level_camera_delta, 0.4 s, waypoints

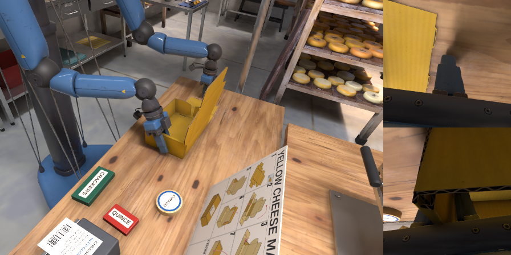R -15 619 627, 38 89 -26, 39 10 92, 26. L 149 621 1016, 0 100 -1, 40 1 92, 0. Base. Camera 643, 8 63 77, 99 -13 0

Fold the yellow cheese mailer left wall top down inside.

R501507501506503495500 L504510492500503500500 B500500500
